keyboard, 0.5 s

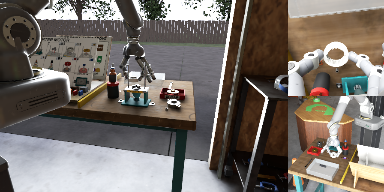R -53 254 1019, 0 100 0, 93 0 -38, 52, tips 0 -39 176, 30 105 172, 0 37 178, -30 105 172. Base. Camera 329, 0 34 94, 100 -1 0

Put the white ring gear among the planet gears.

> d12 r100 s93 q38 x15 index 0 -6 3 ring 0 -6 3
